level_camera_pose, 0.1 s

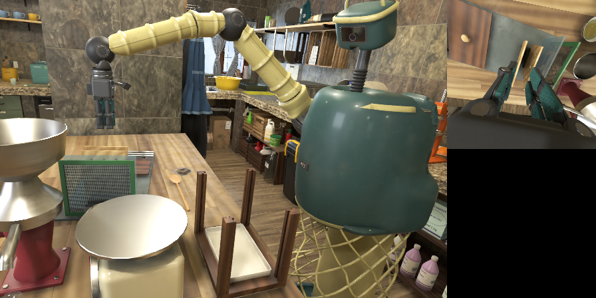R -383 261 911, 0 100 0, 20 0 -98, 28. Base. Camera 557, 3 34 94, 100 -8 0
R404565478500600500520500402028 B500500500

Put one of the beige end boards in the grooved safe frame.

R402570479500600500517500401028
